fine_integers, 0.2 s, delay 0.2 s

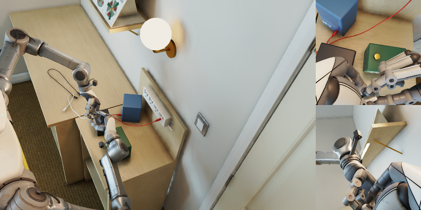R 494 193 997, -39 86 -33, 64 51 58, 13, tips 15 30 134, 16 71 136, 7 47 80, -11 44 71. L 482 205 988, -50 -65 -57, -67 -13 73, 0, tips 18 -41 121, 19 -63 123, 7 -49 68, -11 -47 60. Base. Camera 124 -706 2153, 45 52 -73, 83 -54 13
49380,19315,99736,-5080,-20375,-11754,1269,1521,3031,13434,1634,7117,13586,704,4723,7956,-1070,4369,7056,48165,20522,98808,18457,-11603,-1001,0,1812,-4082,12149,1872,-6324,12323,720,-4876,6750,-1058,-4658,6033,0,0,0

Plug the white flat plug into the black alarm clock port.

50274,17387,100435,-5080,-20376,-11755,1221,1526,3005,13413,1628,7105,13584,697,4717,7921,-1071,4388,7046,48156,20522,98812,18458,-11602,-1002,39,2009,-6280,11086,2376,-4132,10947,720,-4900,6763,-1056,-4666,6034,-3,5,1
